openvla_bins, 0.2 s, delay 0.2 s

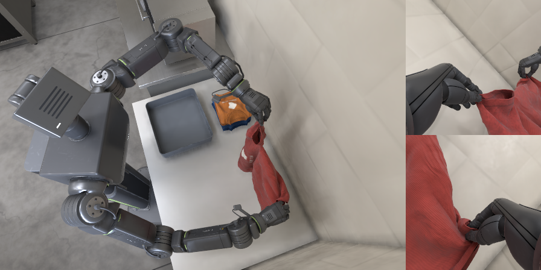R 288 256 822, 63 0 77, 63 -59 -51, 0, tips 11 34 105, 18 42 105, 1 41 106, -10 38 102, -23 40 92. L 194 -46 748, 42 65 64, -61 -32 72, 0, tips 14 -38 105, 19 -45 106, 2 -39 106, -10 -38 102, -23 -40 91. Base. Camera 1208, -5 -40 -92

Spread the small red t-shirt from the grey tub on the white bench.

146 121 126 131 130 127 0 128 128 128 128 128 128 128 128 128 128 128 128 128 128 128 147 122 125 127 130 126 0 128 128 128 128 128 128 128 128 128 128 128 128 128 128 128 128 128 128
